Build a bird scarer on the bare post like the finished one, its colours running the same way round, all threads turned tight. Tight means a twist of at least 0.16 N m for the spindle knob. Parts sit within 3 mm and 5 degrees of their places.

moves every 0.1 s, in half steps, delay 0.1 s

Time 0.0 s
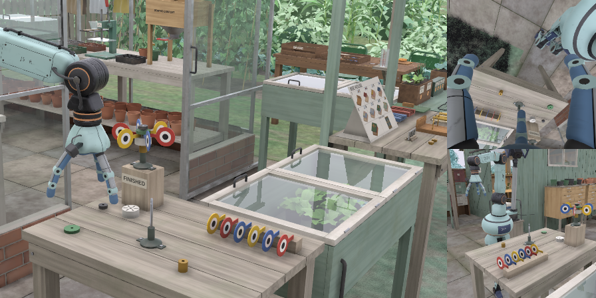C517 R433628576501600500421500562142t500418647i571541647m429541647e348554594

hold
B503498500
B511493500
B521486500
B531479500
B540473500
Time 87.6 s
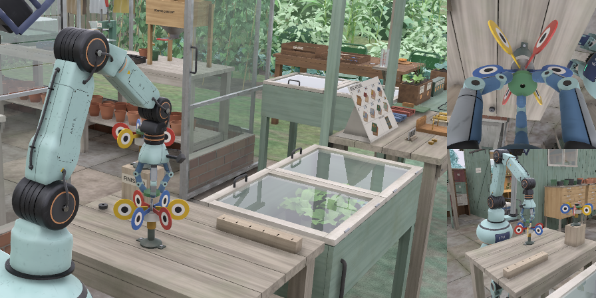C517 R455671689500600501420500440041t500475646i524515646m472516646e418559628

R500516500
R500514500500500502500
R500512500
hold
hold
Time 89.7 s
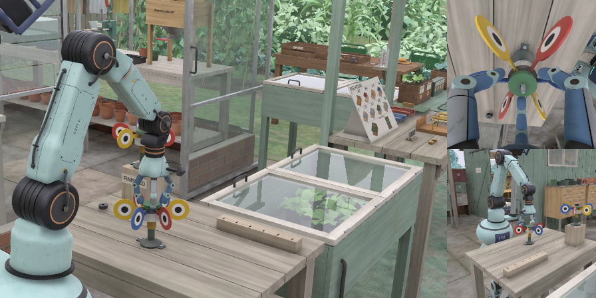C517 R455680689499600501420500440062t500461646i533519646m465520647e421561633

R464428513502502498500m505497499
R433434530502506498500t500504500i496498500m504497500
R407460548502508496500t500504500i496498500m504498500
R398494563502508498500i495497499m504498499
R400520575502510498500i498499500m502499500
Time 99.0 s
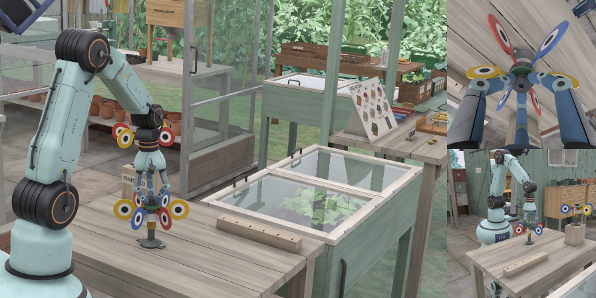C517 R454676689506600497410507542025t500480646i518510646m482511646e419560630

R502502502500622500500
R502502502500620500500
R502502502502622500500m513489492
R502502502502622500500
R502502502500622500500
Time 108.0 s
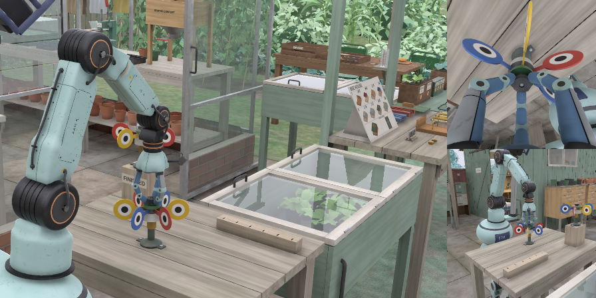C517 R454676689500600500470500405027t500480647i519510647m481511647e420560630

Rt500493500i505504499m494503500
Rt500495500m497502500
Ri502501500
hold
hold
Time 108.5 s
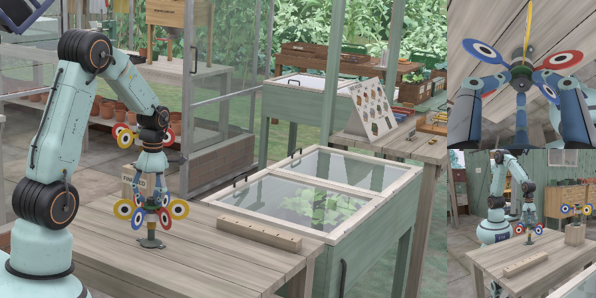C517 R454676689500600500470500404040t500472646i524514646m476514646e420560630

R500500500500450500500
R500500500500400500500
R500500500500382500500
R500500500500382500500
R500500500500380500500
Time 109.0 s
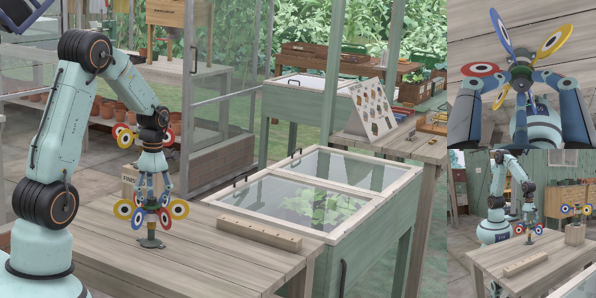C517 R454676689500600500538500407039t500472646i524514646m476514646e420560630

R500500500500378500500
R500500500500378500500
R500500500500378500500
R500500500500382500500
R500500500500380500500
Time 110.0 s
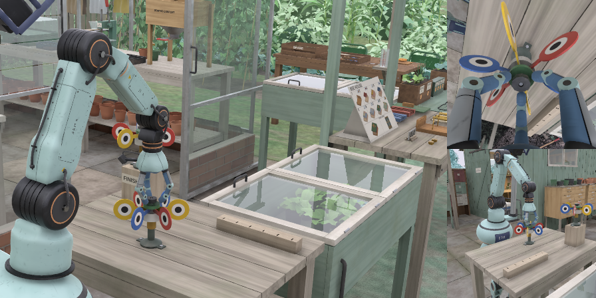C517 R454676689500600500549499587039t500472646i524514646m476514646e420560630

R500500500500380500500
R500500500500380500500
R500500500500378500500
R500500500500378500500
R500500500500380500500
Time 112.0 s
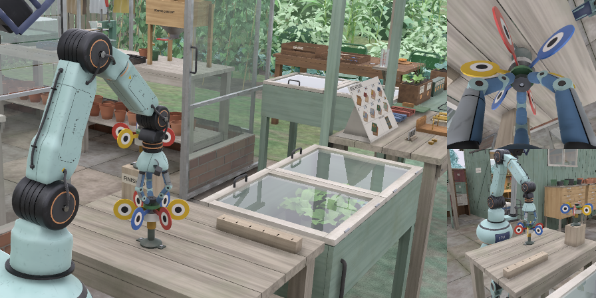C517 R454676689500600501402500521025t500479646i519509646m482510646e420560630

R500500502500620500500
R500500502500620500500
R500500502500622500500
R500500502500624500500
R500500502500620500500
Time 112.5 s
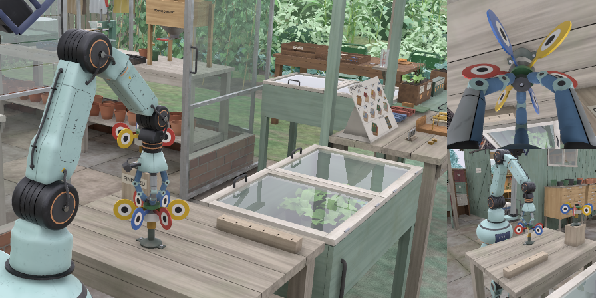C517 R454676689500600500488500599025t500479646i518509646m482510646e420560630

R500500502502620500500
R500500502502622500500
R502500502500622500500
R502500502500620500500
R502500502500620500500
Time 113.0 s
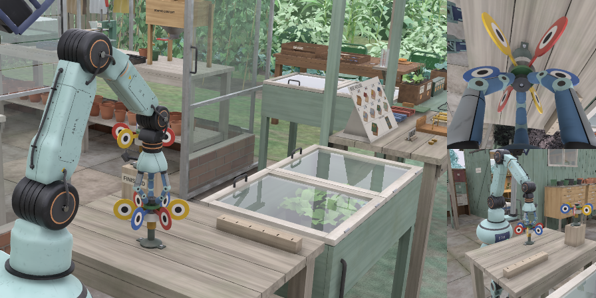C517 R454676689500600500584500554025t500479646i518509646m482510646e420560630

R502500502500622500500
R502500500500620498500
R502500500500620498500
R500500500500620500500t500513494i485496493m514491493
R502500500500622500500
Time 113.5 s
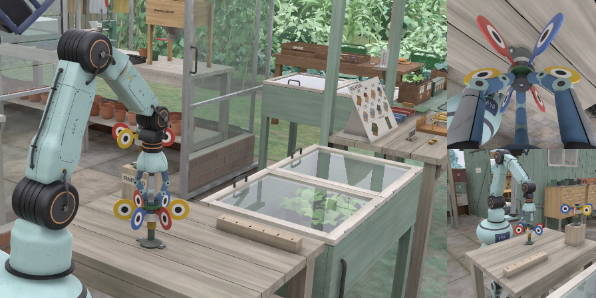C517 R454677689500600500585500448025t500479646i518509646m482510646e420560631

R502500500500620498500
R500500500500620498500
R500500500500620500500
R500500500500614500500t500509496i489495495m511493494
R500500500500572500500t500503499i496498499m504497499
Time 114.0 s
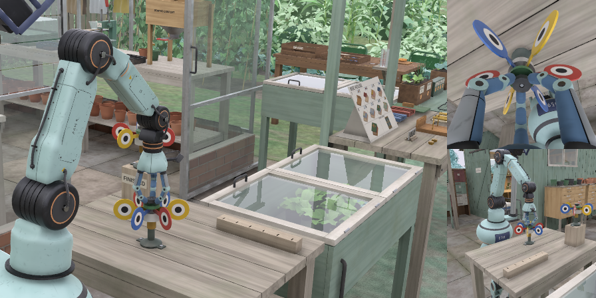C517 R454677689500600500491500400025t500480646i517510646m481510646e420560631

R500500500500524500500t500499500i501500500m499500500
Rt500497500i502502500m497501500
Rt500495500i503503500m496502500
hold
Ri503502500
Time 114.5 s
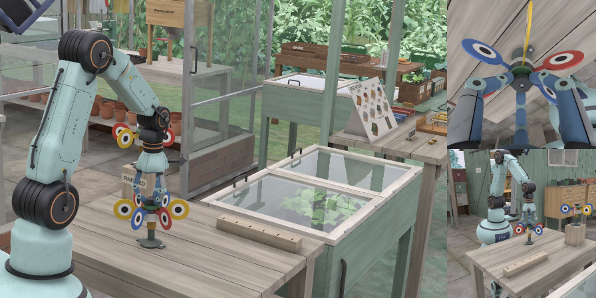C517 R454677689500600500470500405031t500476646i520512646m479511646e420560631

Rt500498500m499501500
Ri502501500m499502500
Ri502500500
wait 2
R500500500500452500500
R500500500500402500500
R500500500500382500500
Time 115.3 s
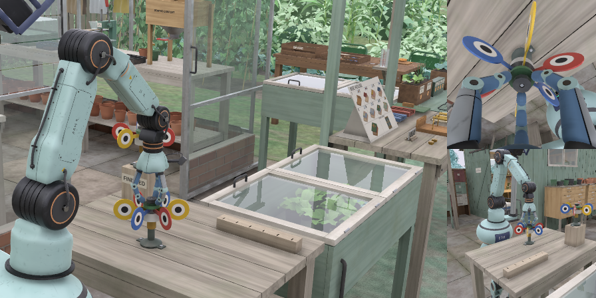C517 R454677689500600500474500403039t500473646i524514646m476514646e420560631

R500500500500380500500
R500500500500378500500
R500500500500378500500
R500500500500380500500
R500500500500378502500
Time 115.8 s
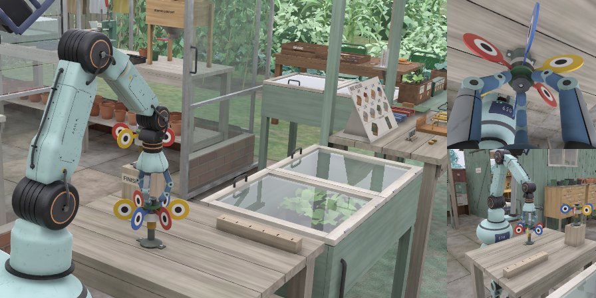C517 R454677689500600500574500433039t500473646i524514646m476514646e420560631

R500500500500380502500
R500500500500380500500
R500500500500380500500
R500500500500378500500
R500500500500378500500
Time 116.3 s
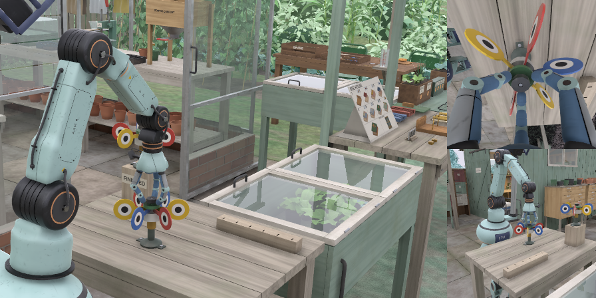C517 R454677689500600501593499537039t500473646i524514646m476514646e420560630

R500500500500378500500
R500500500500380500500
R500500500498380500500
R500500500498382500500
R500500500500382500500
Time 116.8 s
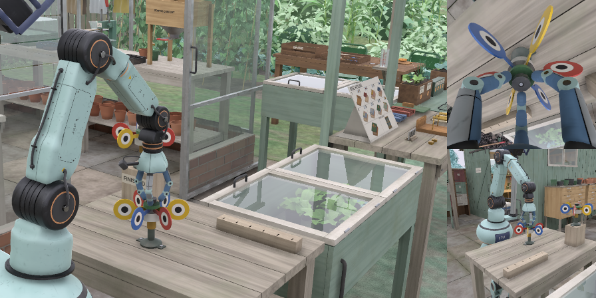C517 R454677689500600501505499600039t500473646i524514646m476514646e420560630

R500500500500380500500
R500500500500380500500
R500500500500378500500
R500500500500378500500t500504500i496498500m504498500
R500500500500378500500
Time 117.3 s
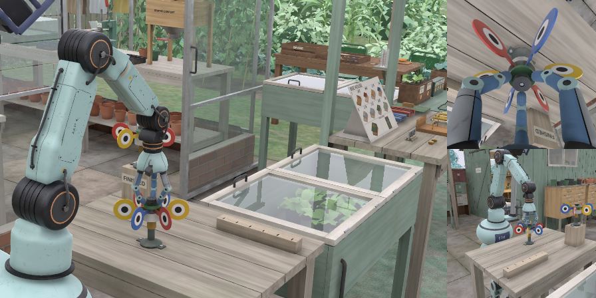C517 R454677689500600501408500540039t500473646i524514646m476514646e420560630

R500500500500380500500t500504500m504498500
R500500500500378500500t500504500i496498500m504498500
R500500500500388500500t500504500i501500500m504497500
R500500500500430500500t500504500m504497500
R500500498500482500500t500504500i501501500m500501500
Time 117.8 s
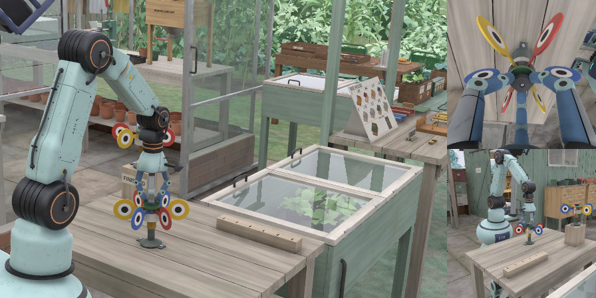C517 R454677689500600501418500443029t500478646i520512647m481511647e420560631

R500500498500544500500t500502499i495497499m505499498
R500500498500596500500t500506497i489494496m512496495
R500502498500618500500t500511494i484491492m517491491
R500500498500622500500t500512494i484491492m517491491
R500500498500620500500m516491492
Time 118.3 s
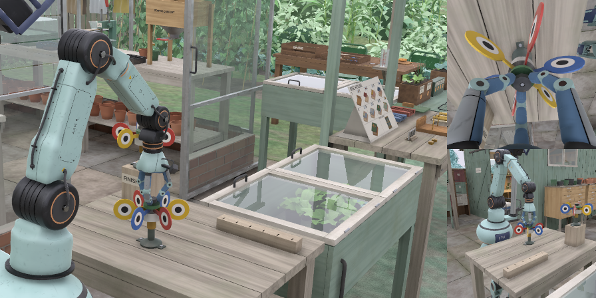C517 R454677690500600501406500466025t500480646i519511646m482510646e420560630

R500500498500622500500i485492493
R498500500500620500500m515492492
R498500500500622500500
R498500500500622500500
R498500500500620500500
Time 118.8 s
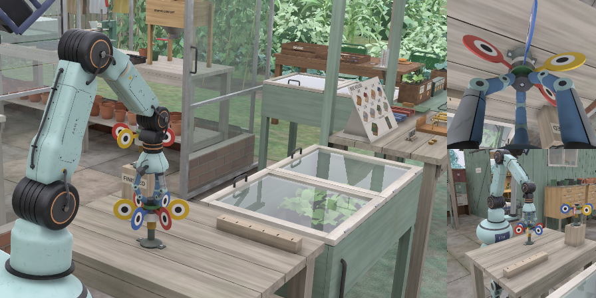C517 R454677689500600501437500578024t500480646i519510646m483509646e420560630

R498500500500618500500
R498500502500620500500
R498500502500620500500
R498500502502622500500
R498500504502622500500
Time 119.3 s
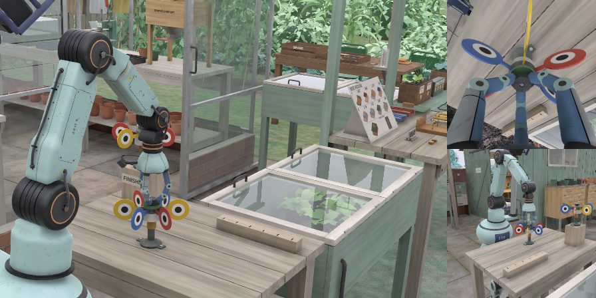C517 R454677689500600500542500591024t500480646i519510646m483509646e420560631

R500500504500622500500
R500500504500622500500
R500500504502620500500m514492493
R500500504502620500500
R502500504500620500500
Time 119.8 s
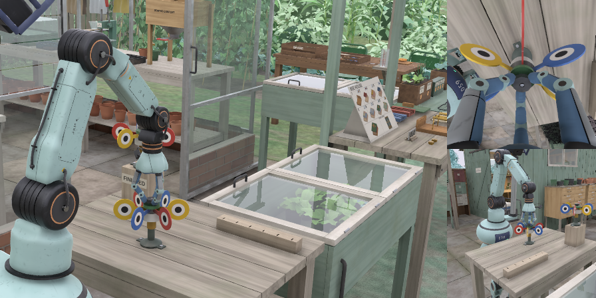C517 R454677689500600500600500501024t500480646i519510646m482508646e420560631

R502500504500620498500
R502500502500622498500
R502500502500622500500
R502500502500620500500
R502500502500620498500
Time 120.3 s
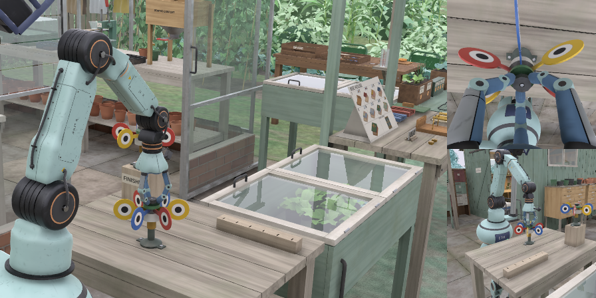C517 R454677689500600500545500410024t500480646i518510646m482508646e420560631

R502500500500612498500t500509496i489494495m512494494
R502500500502570500500t500503499i496498499m504498499
R502500500500528500500t500499500i501500500m499500500
Rt500497500i503501500m497501500
R502500500t500495500i504502500m496502500
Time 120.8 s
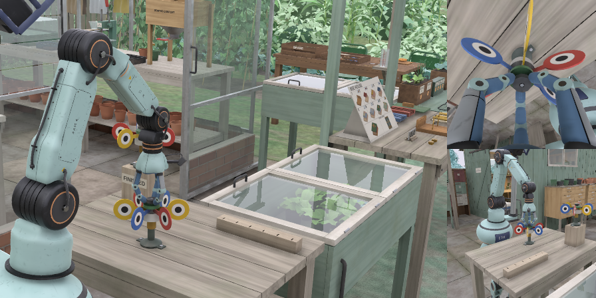C517 R454677689500600500470500405027t500479646i519511646m481509647e420560631

Rt500494500i505503500m495505500
Ri503502500
Rm498503500
hold
hold
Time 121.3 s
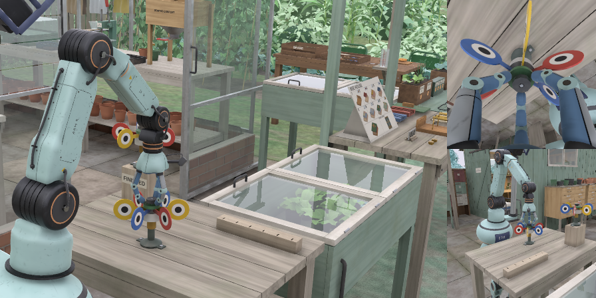C517 R454677689500600500470500405039t500473646i524513646m476513647e420560631

R500500500500454500500
R500500500500408500500
R500500500500390500500
R500500500500390500500
R500500500500390502500
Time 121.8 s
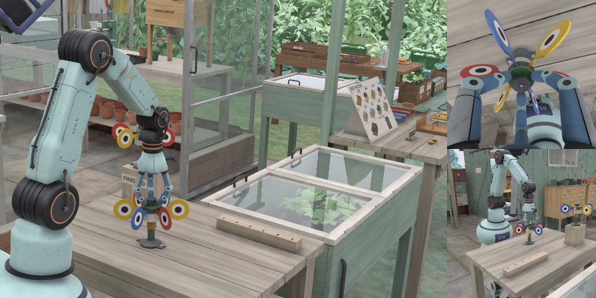C517 R454677689500600500533500406040t500472646i524514646m475514647e420560631

R500500500500392502500
R500500500500390500500
R500500500500388500500
R500500500500392500500
R500500500500392500500
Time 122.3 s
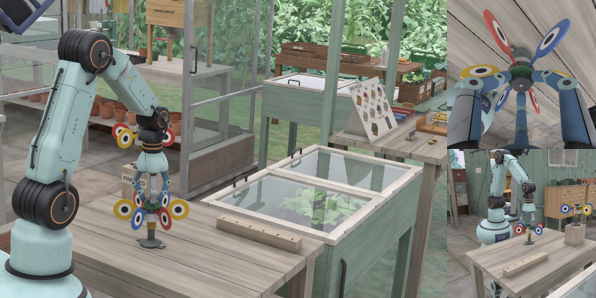C517 R454677689500600500598500479040t500472646i524514646m475514647e420560631

R500500500500390500500
R500500500500388502500
R500500500500390502500
R500500500500392500500t500504500i496498500m505498500
R500500500500390500500
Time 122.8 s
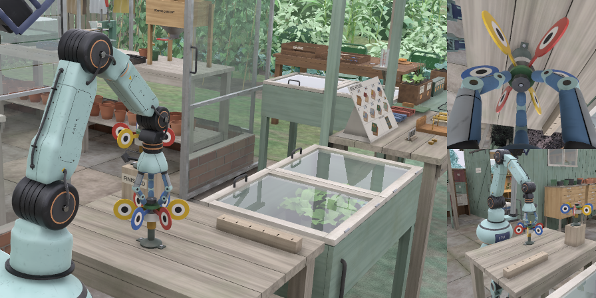C517 R454677689500600501576500565040t500472646i524514646m475514647e420560631

R500500500500388500500t500504501m505498500
R500500500500388500500t500504501i496498501m505497500
R500500500500398500500t500504500m504497500
R500500500500436500500t500506500i496498500m505497500
R500500500500482500500t500504498i496497498m504498498
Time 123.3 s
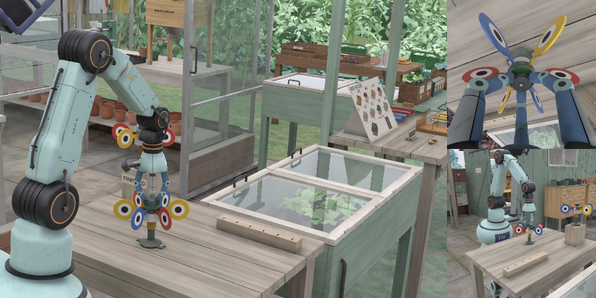C517 R454677689500600501480499598028t500478647i519512647m482510647e420560631

R500500500500540498500t500509496i490493495m510495495
R500502500500582500500t500513494i484490491m516491491
R500500500500600500500t500514494i483490491m516490491
R500500500500606500500i483491491
R500500500500606500500
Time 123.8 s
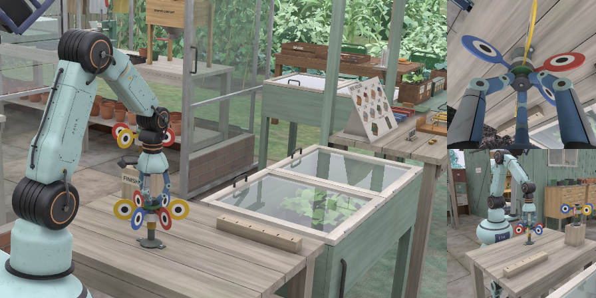C517 R454677689500600501535499594025t500479647i519510647m484511646e420560631

R500500500500604500500m515489491
R500500502500604500500
R500500502500606500500
R500500500500604500500
R500500502500602500500
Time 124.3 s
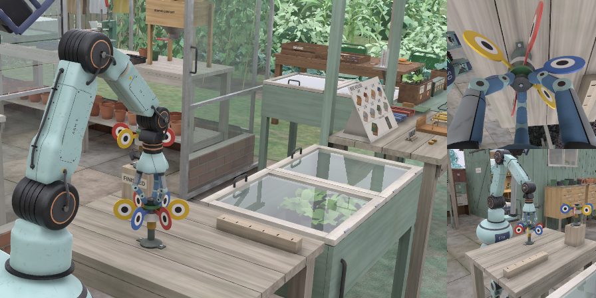C517 R454677689500600500597500524025t500479647i518510646m484510646e420560631

R500500502500584498500
R500500502502568498500
R500500502502560500500
R500498502500558500500
R500500502500560500500i483492492m514487492
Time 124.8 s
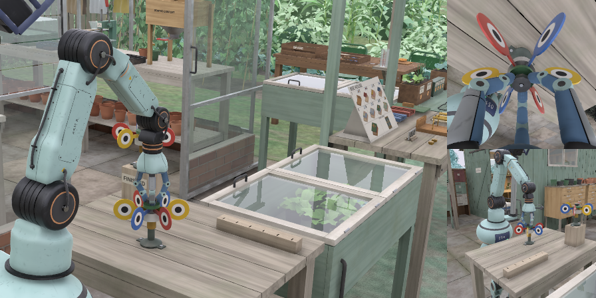C517 R454677689500600500589500455025t500479647i519510646m484512646e420560631

R500500502500558500500
R500498502500560500500i482495491m512485491
R502500504500556498500i480496491m511484492
R502500504500536498500i480497491m509482492
hold
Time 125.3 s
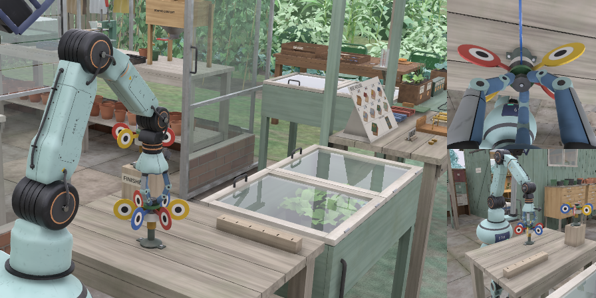C517 R454677689500600500556500417025t500480647i520507646m486514646e420560631

Ri480499491m509481491
hold
Rt500510495i486496494m509488493
Rt500503499i495500499m503495499
R502498502t500499500i501500500m499500500
Rt500497500i503502500m497501500
Rt500495500i504502500m496501500
Rt500489500i509507500m488503500
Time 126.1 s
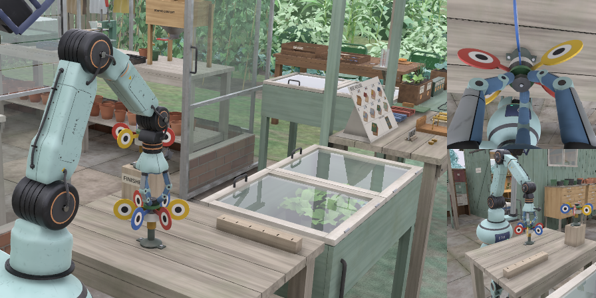C517 R454677689500600500554500416029t500477647i521508646m484516647e420560631

Rt500491500i506506500m487502500
Rt500495500i503505500m492500500
hold
hold
Ri500501500m500499500
hold
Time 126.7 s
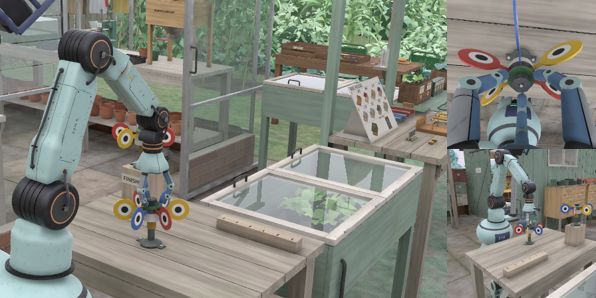C517 R454677689500600500554500416048t500468647i527516646m472516647e420560631

hold
R500494500
R500486500
R498470498
R498454496
R496436494
R494422490
